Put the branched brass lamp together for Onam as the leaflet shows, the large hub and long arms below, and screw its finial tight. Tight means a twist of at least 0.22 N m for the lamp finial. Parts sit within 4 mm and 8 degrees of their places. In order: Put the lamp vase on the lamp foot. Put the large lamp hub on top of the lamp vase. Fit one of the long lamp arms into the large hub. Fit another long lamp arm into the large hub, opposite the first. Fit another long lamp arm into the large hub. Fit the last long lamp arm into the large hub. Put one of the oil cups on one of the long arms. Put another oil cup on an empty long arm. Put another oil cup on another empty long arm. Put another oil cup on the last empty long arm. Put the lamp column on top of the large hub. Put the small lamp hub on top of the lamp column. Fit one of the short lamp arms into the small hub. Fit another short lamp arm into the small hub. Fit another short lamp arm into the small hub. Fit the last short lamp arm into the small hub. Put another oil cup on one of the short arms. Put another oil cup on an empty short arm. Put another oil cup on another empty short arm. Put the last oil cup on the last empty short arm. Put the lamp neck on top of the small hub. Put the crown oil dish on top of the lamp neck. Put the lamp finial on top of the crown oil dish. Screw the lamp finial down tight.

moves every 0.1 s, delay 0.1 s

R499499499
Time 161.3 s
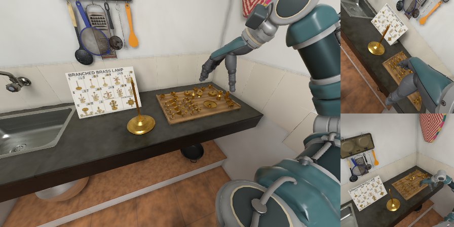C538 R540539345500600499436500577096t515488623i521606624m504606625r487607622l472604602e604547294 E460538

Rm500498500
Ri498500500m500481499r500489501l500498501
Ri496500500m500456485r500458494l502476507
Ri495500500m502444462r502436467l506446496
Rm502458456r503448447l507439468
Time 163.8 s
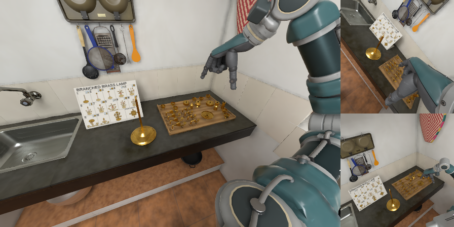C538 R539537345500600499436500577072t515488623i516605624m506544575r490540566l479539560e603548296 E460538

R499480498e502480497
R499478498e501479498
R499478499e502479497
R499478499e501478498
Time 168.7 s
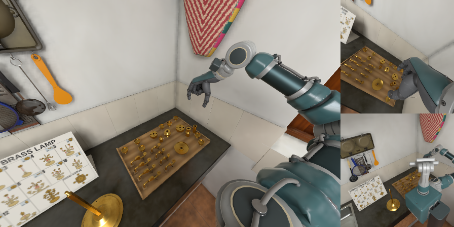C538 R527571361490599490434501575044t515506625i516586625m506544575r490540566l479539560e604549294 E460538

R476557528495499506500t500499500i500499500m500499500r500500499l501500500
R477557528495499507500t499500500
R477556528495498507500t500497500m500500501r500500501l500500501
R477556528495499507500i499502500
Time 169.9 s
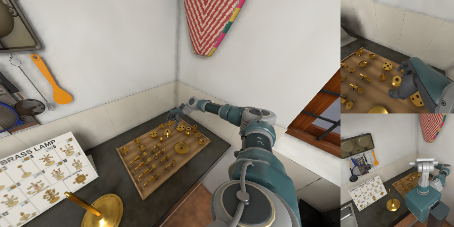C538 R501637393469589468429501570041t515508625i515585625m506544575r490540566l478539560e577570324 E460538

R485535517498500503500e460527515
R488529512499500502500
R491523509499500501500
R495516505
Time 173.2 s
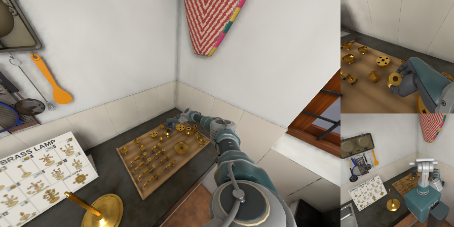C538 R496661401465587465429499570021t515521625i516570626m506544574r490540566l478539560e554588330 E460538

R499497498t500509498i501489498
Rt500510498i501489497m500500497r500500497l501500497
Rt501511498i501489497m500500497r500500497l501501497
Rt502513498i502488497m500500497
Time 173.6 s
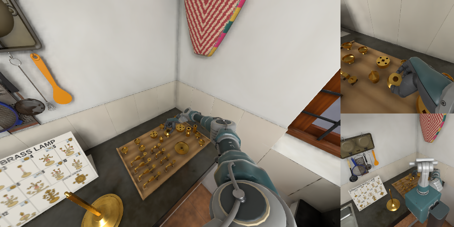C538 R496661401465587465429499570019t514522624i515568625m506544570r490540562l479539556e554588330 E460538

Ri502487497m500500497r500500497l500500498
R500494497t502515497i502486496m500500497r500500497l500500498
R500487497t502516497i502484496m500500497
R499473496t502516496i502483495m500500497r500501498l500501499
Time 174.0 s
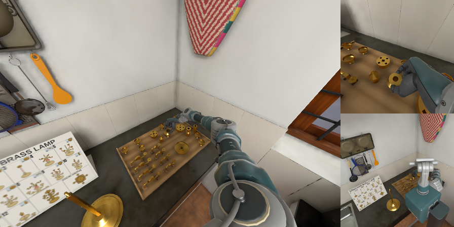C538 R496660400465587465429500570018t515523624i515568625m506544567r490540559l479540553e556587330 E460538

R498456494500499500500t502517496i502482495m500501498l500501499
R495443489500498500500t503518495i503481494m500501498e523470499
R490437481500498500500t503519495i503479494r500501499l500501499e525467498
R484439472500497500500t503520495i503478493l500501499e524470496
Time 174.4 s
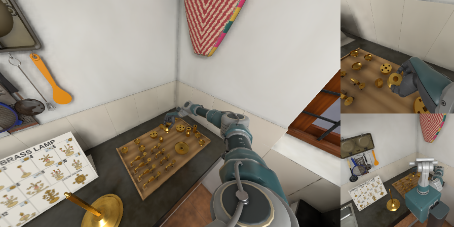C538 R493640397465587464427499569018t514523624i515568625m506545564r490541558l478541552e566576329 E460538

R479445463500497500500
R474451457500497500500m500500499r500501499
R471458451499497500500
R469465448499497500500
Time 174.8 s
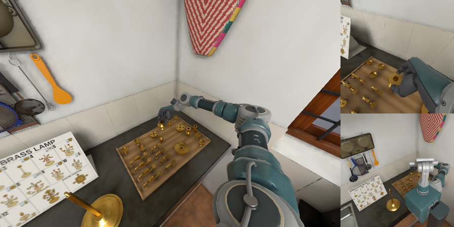C538 R485622384467587463425500566018t515523624i515568625m506545563r490542557l478542552e573568327 E460538

R468470446499497500500r499501499l500500499
R467472445500496501500
R467472445500496501500
R468472444500497500500e497492503
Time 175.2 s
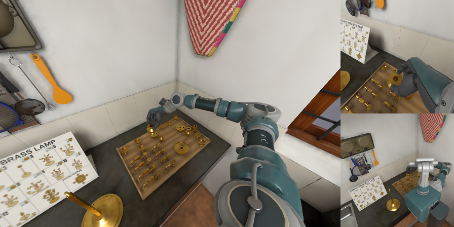C538 R470609360468587461421499562018t515523624i515568625m506545563r490543556l478542551e577564325 E460538

R468473444499497500500
R467473444499497500500
R467473445499496500500
R467472445500496500500
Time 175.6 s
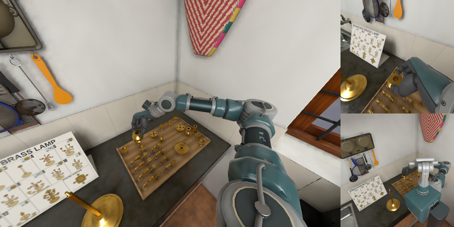C538 R457599338471586459419500558018t515523624i515568625m506545563r490543556l478542551e572562328 E460538

R468473445500497500500
R468473445500497500500
R467472445499497500500e462492517
R467473445499497500500e455488516
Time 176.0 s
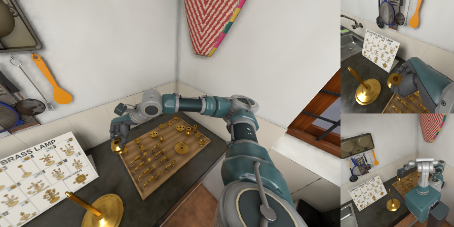C538 R443588316472586458416500555018t515523624i515568625m506545563r490543556l478542551e558561335 E460538

R468474445500497500500
R470477447500497500500
R471480450500497500500
R473486454
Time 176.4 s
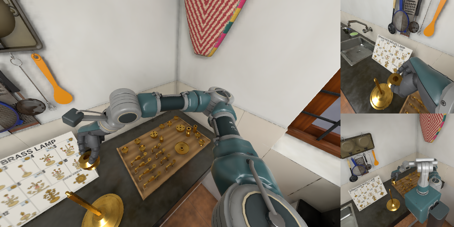C538 R431579295475586456414501551018t515523624i515568625m506545563r490543556l478542551e537556340 E460538

R476493459500498501500
R482502467e467497499
R488510478e480501499
R494514488
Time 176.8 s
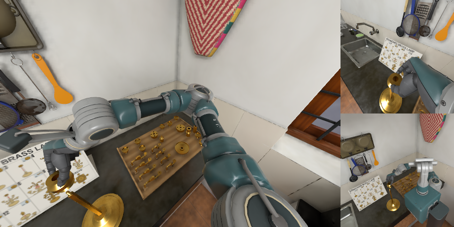C538 R423580282475586456413500549018t515523624i515568625m506545563r490543556l478542551e523554340 E460538

R498513495
R500508497
R500504498
hold
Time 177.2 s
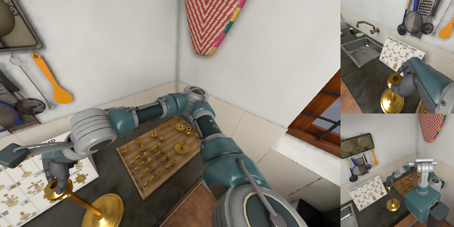C538 R422584281475586456413500550018t515523624i515568625m506545563r490543556l478542551e521556340 E460538

hold
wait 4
R500500499
hold
hold
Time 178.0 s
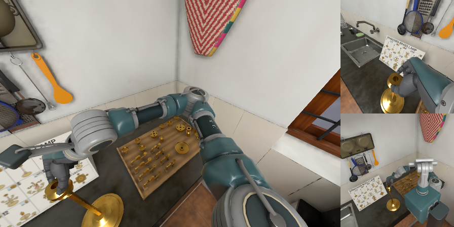C538 R422584281475586456413500549018t515523624i515568625m506545563r490543556l478542551e521557340 E460538

hold
R501500498
R501503499500500501500
R501507499
R501510499500500501500
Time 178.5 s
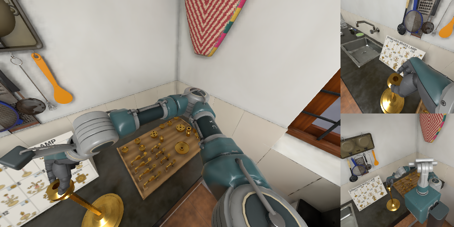C538 R423586282474586456413499550018t515523624i515568625m506545563r490543556l478542551e522558340 E460538

R500510498
R500510498
R500508498
R500506498
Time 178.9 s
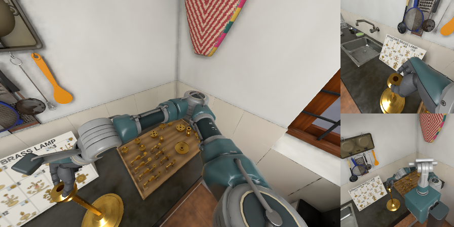C538 R423591281474586456413499549018t515523624i515568625m506545563r490543556l478542551e523561340 E460538

R500502499
R500500499
hold
hold
R500507498501500501500
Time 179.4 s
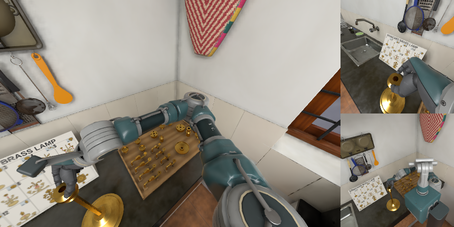C538 R423592282474586456413499549018t515523624i515568625m506545563r490543556l478542551e523562340 E460538

R500517498
R501527498501500501500
R500533499e506520498
R500542499e507524497
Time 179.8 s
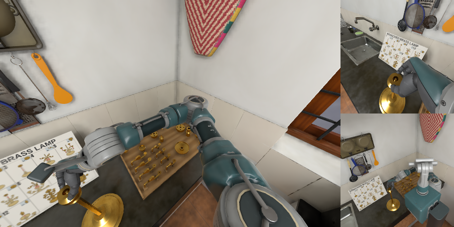C538 R423598282473586457413497549018t515523624i515568625m506545563r490543556l478542551e524566340 E460538

R500547499e506528495
R500551499t501520495i504478493e507531494
R500550498e507530493
R500550498e506529491
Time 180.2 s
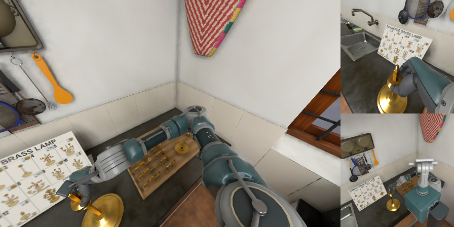C538 R423618282473586457413497549018t515523624i515567625m506545563r490543556l478542551e526578338 E460538

R500549498e506528491
R500544499e505525491
R499538499e504521492
R499529499e503515493
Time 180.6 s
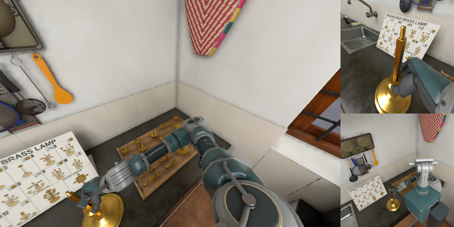C538 R423640282473586457413497549018t514523624i516567625m506545563r490543556l478542551e528592333 E460538

R500522499e503511495
R500515499e502508496
R500511499e502506497
R499507499e501504498
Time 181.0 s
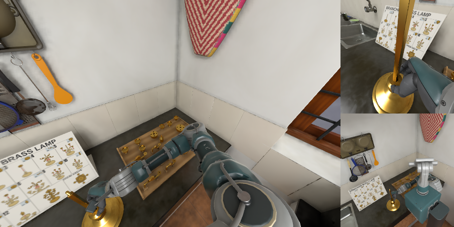C538 R423649282473586457413497549018t514523624i516567625m506545563r490543556l478542551e528596332 E460538

R499505499e501503499
R500503499e501501500
R500500499
Rt504521495i503479493
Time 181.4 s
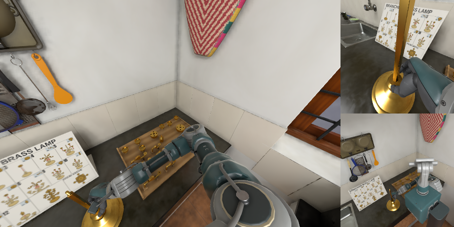C538 R423652282473586457413497549018t514523624i516567625m506545563r490543556l478542551e528597331 E460538

hold
hold
R499499498t501511498i501489497
R499499498499500501500t499500500i500500501
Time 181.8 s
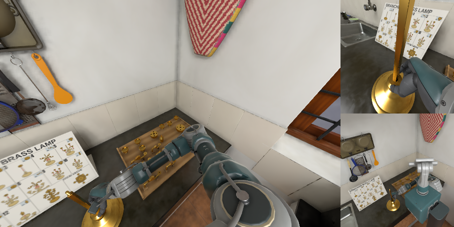C538 R423652282473586457413497549018t515523624i516567625m506545563r490543556l478542551e528597331 E460538

Rt499499500i500501500
R500500499t500499500i501502500
R500500499499500500500t500499500i500502499
Rt500498500i500502500
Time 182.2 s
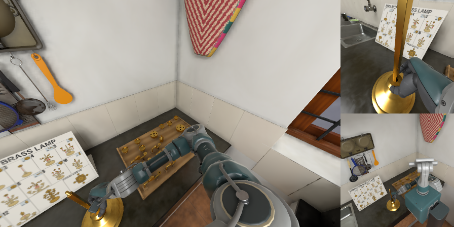C538 R423652282472585456413497549022t514520624i515569626m506545563r490543556l478542551e529597331 E460538

R501499500t501492500i500510500m500499504r500498503l501499503
R502499501t501486500i500514500m500498507r501497504l500499503
R504496505501500500500t501484500i500517500m500499509r500498506l501498506
R507492511502500499500t501483500i500517500l500499503
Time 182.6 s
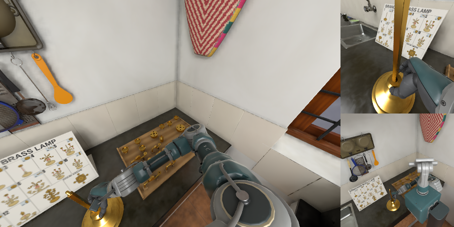C538 R423651282472585455413498549037t515510625i515581626m506543568r490540559l478541553e530596332 E460538

R515485525502501499500t501486500i500514500m500501504r500500503
R523480538501502499500t500490499i500511499r500500502l500500502e533467511
R531480549500507500500i500507499m500500502r500500502e544465508
R536484554501511499500t500498500r500500502
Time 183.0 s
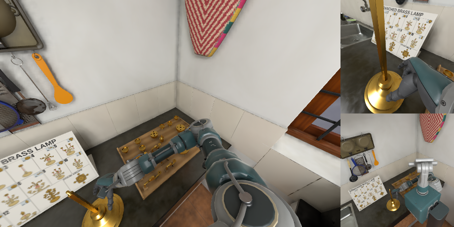C538 R430645295472586458414497551063t515493624i515599625m506544573r490540563l478539557e542585335 E460538

R540490555501514498500r500500502l501500502
R541492555501515499500r500500502
R542497554501516499500
R543500554501517498500e543481486
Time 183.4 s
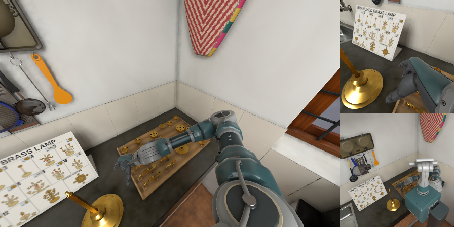C538 R446641318465587465426498567065t515492624i515602625m506543574r490540566l479539559e562577332 E460538

R543502553501517498500e536481486
R543502554501518498500
R543503553501518498500
R543503553501519498500
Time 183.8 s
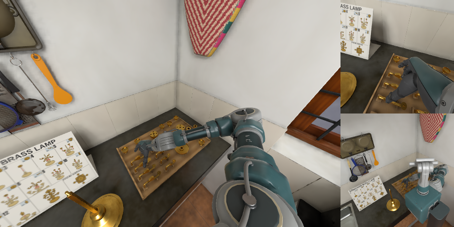C538 R464642341460588475445498583065t515492624i515602625m506543574r490540566l479539559e575570326 E460538

R543503553501519498500
R543502554500519498500
R543502554500518498500
R543502553500518498500
